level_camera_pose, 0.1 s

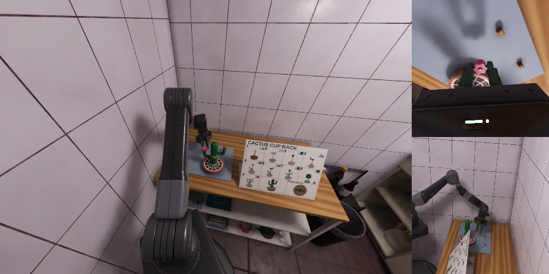R 0 705 705, 14 98 -15, 73 0 69, 26. Camera 1542, 0 65 76, 100 0 0
R500676426514598485573500569026

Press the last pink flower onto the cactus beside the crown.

R506666424518597484565500576000
